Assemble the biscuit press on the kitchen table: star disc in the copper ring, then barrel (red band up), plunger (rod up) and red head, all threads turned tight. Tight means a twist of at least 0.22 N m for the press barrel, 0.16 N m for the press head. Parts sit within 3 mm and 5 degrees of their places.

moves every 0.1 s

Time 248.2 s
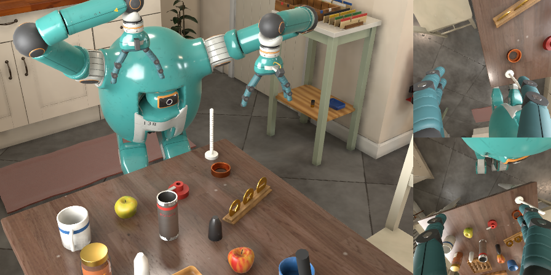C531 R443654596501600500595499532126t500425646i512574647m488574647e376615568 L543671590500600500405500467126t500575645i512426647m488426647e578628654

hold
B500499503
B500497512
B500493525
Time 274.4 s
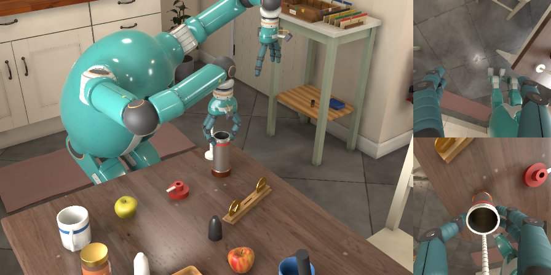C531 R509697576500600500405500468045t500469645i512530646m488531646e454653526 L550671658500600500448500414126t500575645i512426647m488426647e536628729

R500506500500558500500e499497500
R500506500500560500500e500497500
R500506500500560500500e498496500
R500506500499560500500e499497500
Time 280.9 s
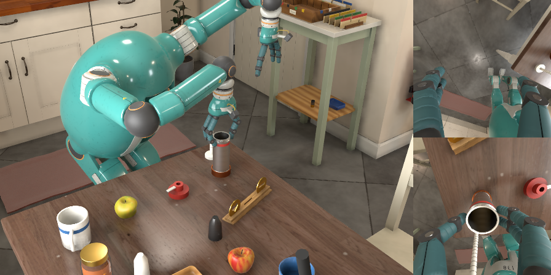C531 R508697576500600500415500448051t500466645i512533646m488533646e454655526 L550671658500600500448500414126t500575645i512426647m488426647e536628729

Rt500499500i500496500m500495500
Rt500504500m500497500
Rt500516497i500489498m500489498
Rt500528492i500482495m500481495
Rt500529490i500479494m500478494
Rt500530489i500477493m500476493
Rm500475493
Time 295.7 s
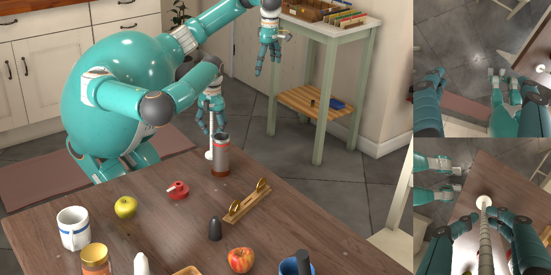C531 R500706600500600500591500459014t500485644i512515646m488515646e464651534 L550671658500600500448500414126t500575645i512426647m488426647e536628729

Rt500502501i500497501m500497501
Ri500495500m500495500
Rt500505500i500494500m500495500
Rt500505500i500494500m500495500
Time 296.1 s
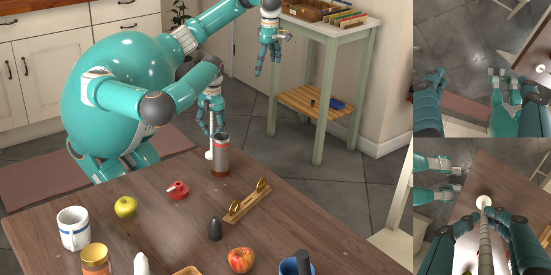C531 R500706600500600500591500459006t500489645i512510647m488512647e464651534 L550671658500600500448500414126t500575645i512426647m488426647e536628729

Rt500505500i500494500m500499500
Rt500501500i500497500m500499500
Rt500503498i500498498m500496498
Rt500504498i500498498m500495498
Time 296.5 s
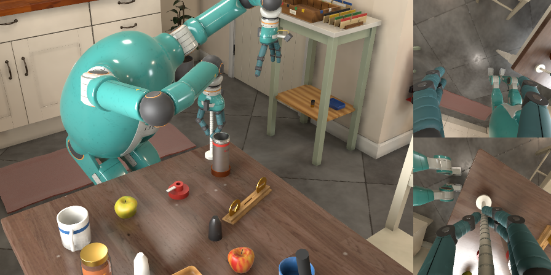C531 R500706600500600500591500459002t500490645i512507647m488511647e464651534 L550671658500600500448500414126t500575645i512426647m488426647e536628729

hold
Rt500504498m500495498
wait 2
R500484499
R500466499
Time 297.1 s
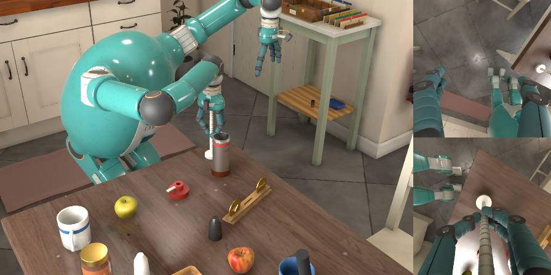C531 R500703600500600500591501459001t500491645i512507646m488510647e463650534 L550671658500600500448500414126t500575645i512426647m488426647e536628729

R501452497
R502444494
R503440489t500505498i500498499m500494498
R503443483t500506498i500496499e486467503
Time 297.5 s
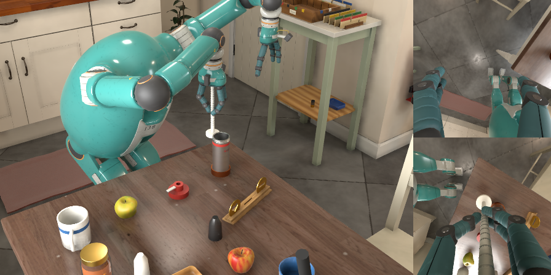C531 R500680597500600501591500459001t500491645i512507646m488510646e460639535 L550671658500600500448500414126t500575645i512426647m488426647e536628729

R504450473e477463500
R506459464e474470497
R506482462e481490493
R505504467e488505490
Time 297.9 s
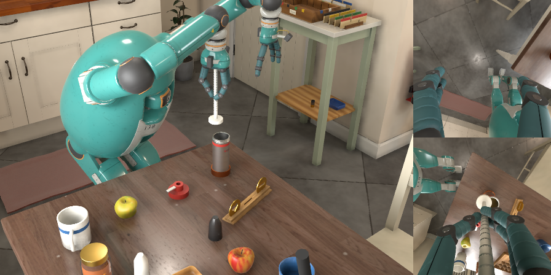C531 R503663583500600501591500459000t500491645i512505646m488510647e451628533 L550671658500600500448500414126t500575645i512426647m488426647e536628729

R504514479
R502514493
R500509500t500504498i500499499m500495498
hold
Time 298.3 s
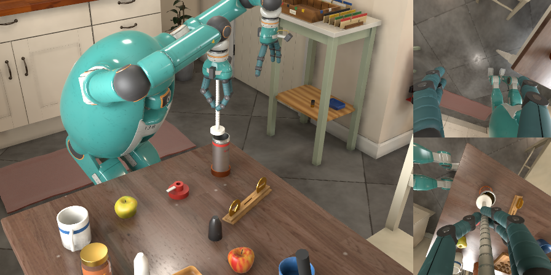C531 R504668578500600500591500459000t500491645i512505646m488510647e449631531 L550671658500600500448500414126t500575645i512426647m488426647e536628729

hold
hold
R506503500
R510506499
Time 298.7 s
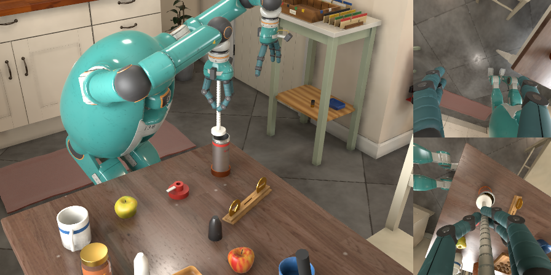C531 R505669578500600500591500459000t500491645i512505645m488510647e450631531 L550671658500600500448500414126t500575645i512426647m488426647e536628729

R507508499
R503508499
R500508500
R500507500
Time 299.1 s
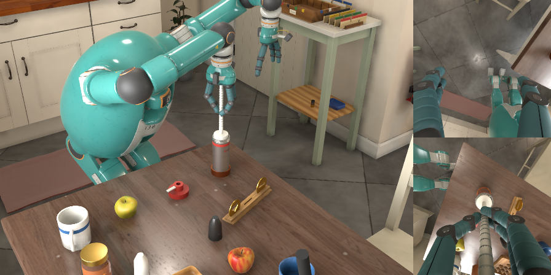C531 R507672578500600500591500459000t500491645i512505645m488510647e451633531 L550671658500600500448500414126t500575645i512426647m488426647e536628729

R500504500
Ri500498500
Rt500505498
Rt500506498i500497499m500494498
hold
R500500500
R501498501
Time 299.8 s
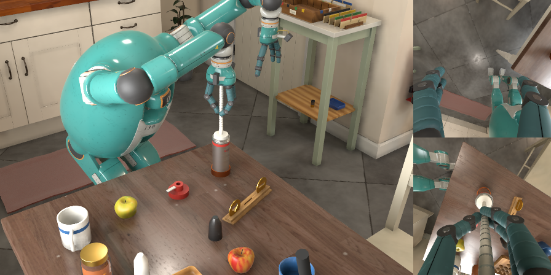C531 R507673578500600500591500459000t500492645i512504645m488510647e451633531 L550671658500600500448500414126t500575645i512426647m488426647e536628729

R502499502
R502501502t500503499i500499500m500495499
R501504501t500503498
R500507500
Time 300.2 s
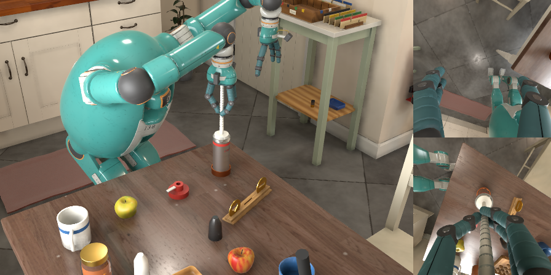C531 R507673578500600500591500459000t500491645i512504645m488510647e452633531 L550671658500600500448500414126t500575645i512426647m488426647e536628729

Rt500504498m500495498
R500505500t500505498
Rt500506498i500499499m500494498
hold
R500505500t500505498m500495498
R500509500t500495500i500509502m500504500
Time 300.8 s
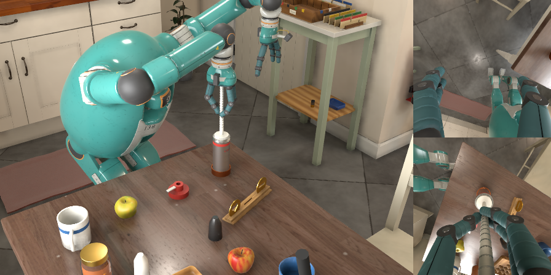C531 R507674578500600500591500459000t500492645i512504645m488510647e452633531 L550671658500600500448500414126t500575645i512426647m488426647e536628729

R500513501t500478502i500523503m500519501
R501514500t500469501i500537502m500525501
R501515500t500470500m500529499
R500515499t500482499i500520499m500519499
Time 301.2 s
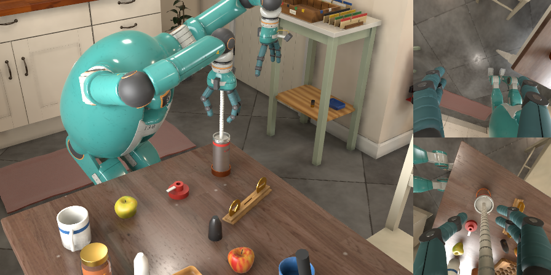C531 R507678579500600500591500459059t500461646i512537648m488536647e452635530 L550671658500600500448500414126t500575645i512426647m488426647e536628729

R500514499
R500514499
R500515499
R500515499
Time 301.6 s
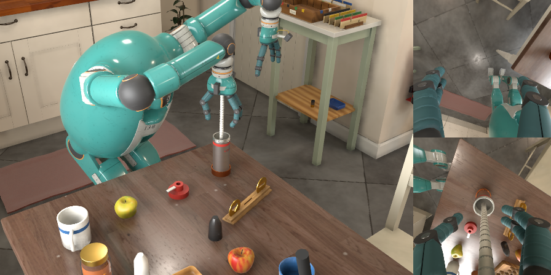C531 R508681578500600500591500459069t500456646i512543647m488542647e452637529 L550671658500600500448500414126t500575645i512426647m488426647e536628729

R500514499e499501499
R500514499e499501499
R500514499e500505498
R499515499
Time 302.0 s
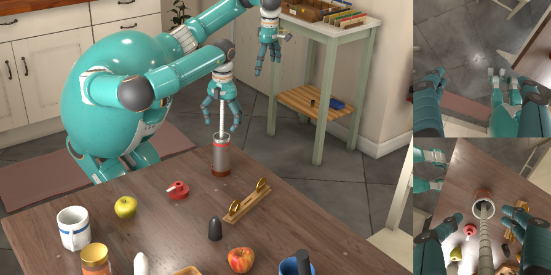C531 R508685578500600500591500459070t500456646i512543647m488542647e452638529 L550671658500600500448500414126t500575645i512426647m488426647e536628729

R499514499
R500514499
R500515499
R499519500
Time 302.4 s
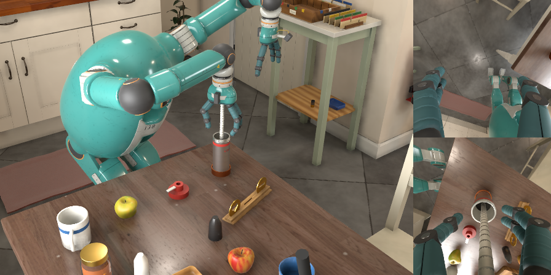C531 R508689578500600500591500459070t500456646i512543647m488542647e452639528 L550671658500600500448500414126t500575645i512426647m488426647e536628729

R499523499
R499526499
R499526499
R499525499
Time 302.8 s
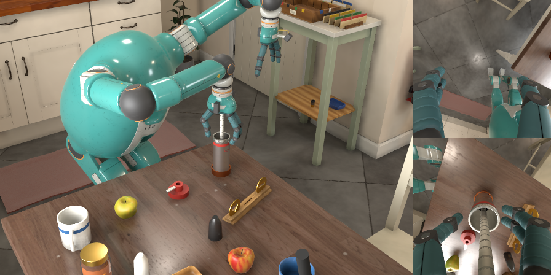C531 R508697578500600500591500459070t500456646i512543647m488542647e452643527 L550671658500600500448500414126t500575645i512426647m488426647e536628729

R499524500
R499521500
R499517499
R499515499
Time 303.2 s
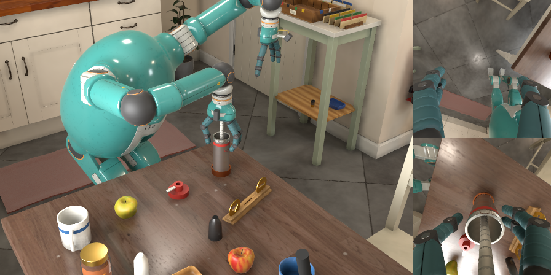C531 R508703578500600500591500459070t500456646i512543647m488542647e453647527 L550671658500600500448500414126t500575645i512426647m488426647e536628729

R499514500
R499511500
hold
hold
R499496499
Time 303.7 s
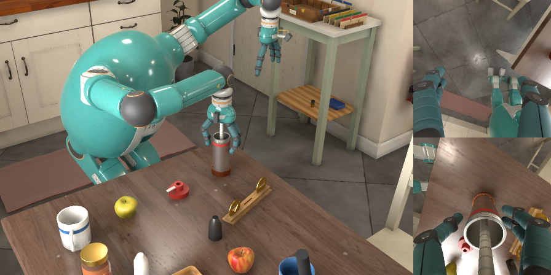C531 R508705578501600500591500459070t500456646i512543647m488542647e453648527 L550671658500600500448500414126t500575645i512426647m488426647e536628729

R499485499
R500475500e498485503
R500470500
R500472497
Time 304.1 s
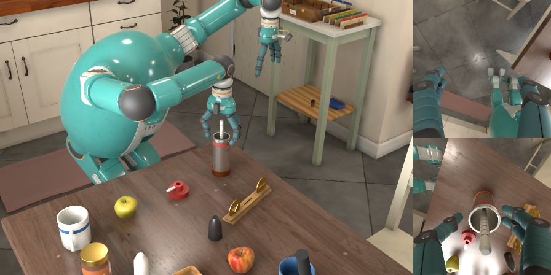C531 R508695578500600500591500459070t500456646i512543647m488542647e452642528 L550671658500600500448500414126t500575645i512426647m488426647e536628729

R500478490
R495491474
R489504460500496500500t500498500i500502500m500503500
R485511460500476500500
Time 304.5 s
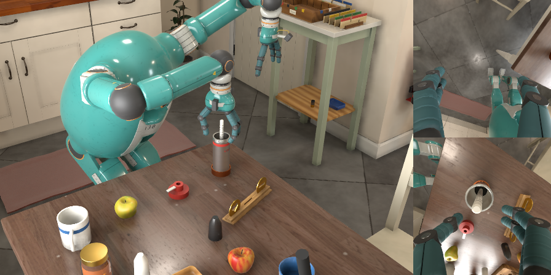C531 R506690570500600500591500460070t500456646i512543647m488543647e445642524 L550671658500600500448500414126t500575645i512426647m488426647e536628729

R484512469500456500500m500502500e474509487
R484512477500446500500e478509490
R484512482500444501500e479509491
R484511485500444501500e481507493
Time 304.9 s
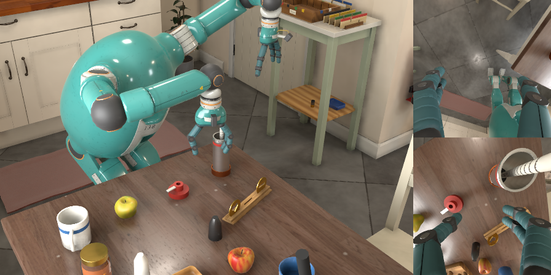C531 R499696556500600500594500534073t500454646i512544647m488545647e434646518 L550671658500600500448500414126t500575645i512426647m488426647e536628729

R485510488501444500500
R484511490501443500500
R483511491501443501500
R482511492500444501500
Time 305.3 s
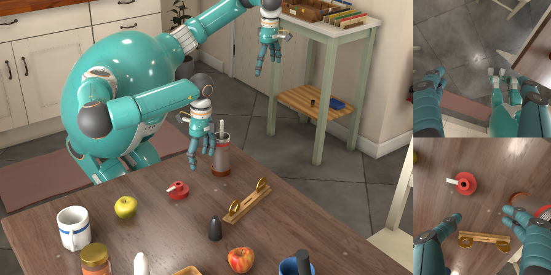C531 R492700551500600500536500593073t500454646i512544647m488545647e426650516 L550671658500600500448500414126t500575645i512426647m488426647e536628729

R482511493500444500500e480502497
R481511494501444500500e479500498
R480512496501444500500e478502498
R478514497501445501500e477503498
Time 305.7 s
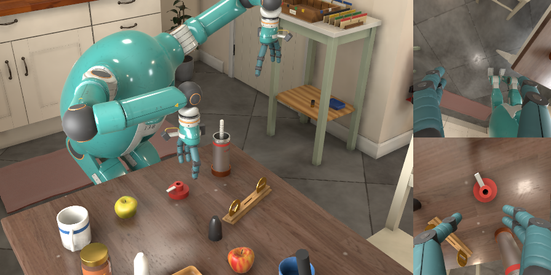C531 R485705548500600500463500593073t500454646i512544647m488545647e416651514 L550671658500600500448500414126t500575645i512426647m488426647e536628729

R478515498501448501500e478503499
R483514500501459500500e483502500
R489512501500472500500
R495507500500486500500
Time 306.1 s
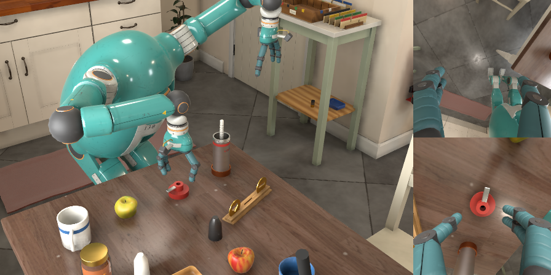C531 R476711547500600500412500548073t500454646i512544647m488545647e409652514 L550671658500600500448500414126t500575645i512426647m488426647e536628729

hold
R500500500500499500500
hold
hold
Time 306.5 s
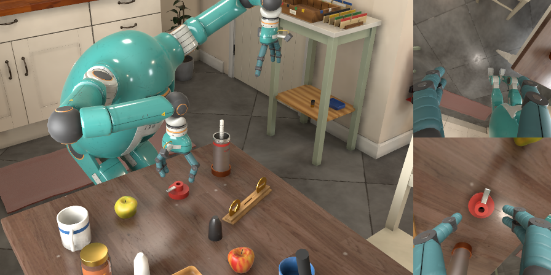C531 R476712548500600500409500541073t500454646i512544647m488545647e408652514 L550671658500600500448500414126t500575645i512426647m488426647e536628729

R501510499500497500500
R501520499500494500500
R501523499
R500521500t500503500i500497500m500497500
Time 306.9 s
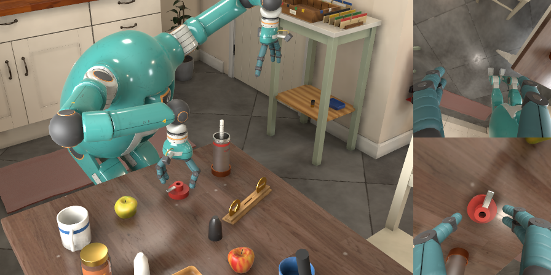C531 R476719547500600500407500536073t500454646i512544647m488545647e409655513 L550671658500600500448500414126t500575645i512426647m488426647e536628729

R500517500t500506500i500496500m500495500
R500513500t500502500i500498500m500497500
R500507500t500508499i500494499m500494499
Rt500499500i500500499m500501500
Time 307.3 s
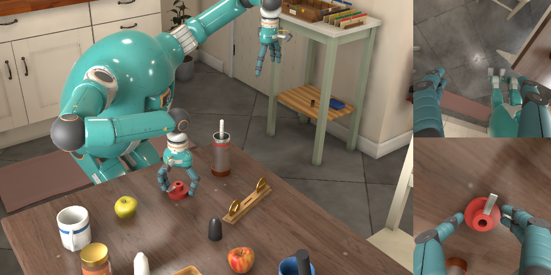C531 R476725547500600500407500536065t500459646i512541647m488541647e410657513 L550671658500600500448500414126t500575645i512426647m488426647e536628729

R500500500500499500500i500501500m500501500
Rt500504500i500496500m500496500
Rt500505500m500495500
Ri500495500m500495500
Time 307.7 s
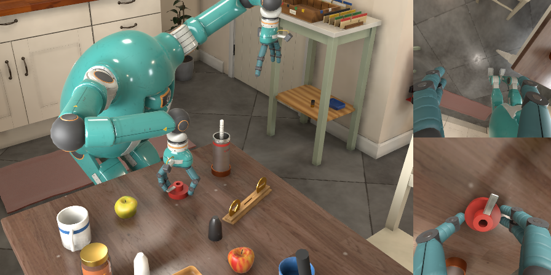C531 R476725547500600500406500535059t500462646i512538646m488538646e410657513 L550671658500600500448500414126t500575645i512426647m488426647e536628729

Rt500501500i500499500m500499500
Rt500512498i500492499m500492499
Rt500523494i500483497m500483497
Rt500531491i500476495m500476495
Rt500529491
Rt500530490i500475494m500475494
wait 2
R500487501
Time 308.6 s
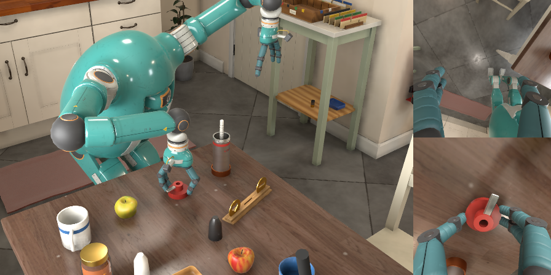C531 R476725547500600500406500535055t500465645i512536646m488536646e410657513 L550671658500600500448500414126t500575645i512426647m488426647e536628729

R501472502
R505459504
R510452508e511484502
R514450514500494500500
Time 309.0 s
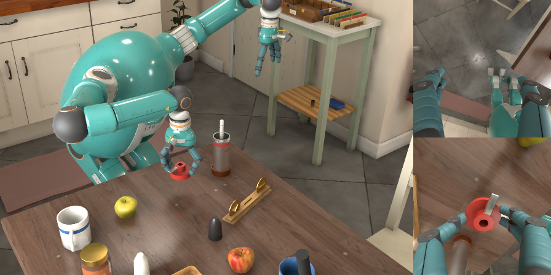C531 R479706550500600500406500534055t500465645i512536646m488537646e412652514 L550671658500600500448500414126t500575645i512426647m488426647e536628729

R518452518500486500500
R522455521500480500500
R524457523501476501500
R526460526501474501500e543487511
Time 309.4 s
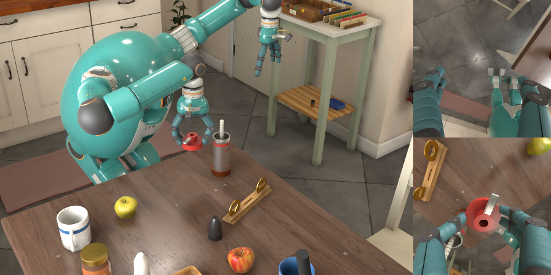C531 R487688559500600500400500507055t500465645i512536646m488537646e427647516 L550671658500600500448500414126t500575645i512426647m488426647e536628729

R528464528500474500500
R529468529500476500500e542482519
R529473529500479500500e537480521
R524484524500484499500e529486518
